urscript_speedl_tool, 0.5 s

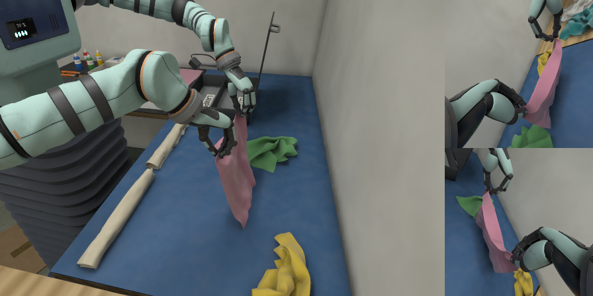R -11 315 429, 4 100 1, 96 -4 26, 0, tips 13 37 102, 17 48 104, 3 46 104. L 48 320 614, 3 100 -3, -71 5 70, 0, tips 13 -35 103, 18 -47 105, 3 -45 104. Base. Camera 527, 0 58 81, 100 0 0

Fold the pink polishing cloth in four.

speedl(in_tool([0.058, -0.067, -0.063, 0.01, -0.02, 0.00]), a=5) # right
rq_move(255) # right
set_thumb([0.000, 0.000, 0.000]) # right
set_index([0.000, 0.000, 0.000]) # right
set_middle([0.000, 0.000, 0.000]) # right
speedl(in_tool([0.035, 0.093, -0.072, -0.03, 0.00, 0.01]), a=5) # left
rq_move(255) # left
set_thumb([0.000, 0.000, 0.000]) # left
set_index([0.000, 0.000, 0.000]) # left
set_middle([0.000, 0.000, 0.000]) # left
set_base([0.000, 0.000, 0.000])
